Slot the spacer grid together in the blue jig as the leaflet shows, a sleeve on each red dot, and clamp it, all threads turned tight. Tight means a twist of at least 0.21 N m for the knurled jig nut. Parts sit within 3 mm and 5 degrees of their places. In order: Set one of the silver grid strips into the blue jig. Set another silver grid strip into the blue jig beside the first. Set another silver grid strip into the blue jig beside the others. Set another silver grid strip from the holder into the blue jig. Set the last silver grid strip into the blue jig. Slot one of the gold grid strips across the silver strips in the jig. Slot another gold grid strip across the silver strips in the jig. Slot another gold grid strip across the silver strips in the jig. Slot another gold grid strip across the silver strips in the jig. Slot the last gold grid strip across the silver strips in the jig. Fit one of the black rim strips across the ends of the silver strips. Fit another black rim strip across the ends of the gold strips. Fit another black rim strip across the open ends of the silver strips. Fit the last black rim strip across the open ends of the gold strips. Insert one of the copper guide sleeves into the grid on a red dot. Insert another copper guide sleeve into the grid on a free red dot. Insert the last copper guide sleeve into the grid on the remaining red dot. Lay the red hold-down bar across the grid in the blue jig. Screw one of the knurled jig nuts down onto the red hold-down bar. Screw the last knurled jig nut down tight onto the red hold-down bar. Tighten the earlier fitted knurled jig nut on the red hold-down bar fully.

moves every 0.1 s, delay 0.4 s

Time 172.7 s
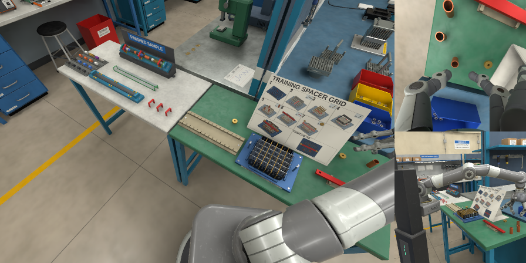C554 R704676348495600501405495530038t500468676i530624657m500530678r470625657e627588292

hold
hold
R504510497
R508521493501500499500
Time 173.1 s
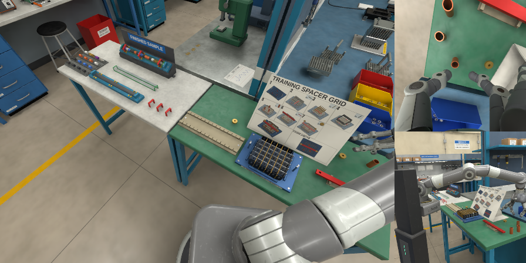C554 R704677348496600501405495530038t500468676i530624657m500530678r470625657e627589292

R507528494
R504526497
R501521499500500500500
R500515500
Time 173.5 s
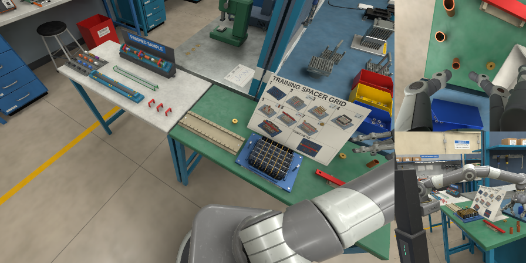C554 R705680347496600501405496530038t500468676i530624657m500530678r470625657e628590292

R501508500
hold
hold
hold
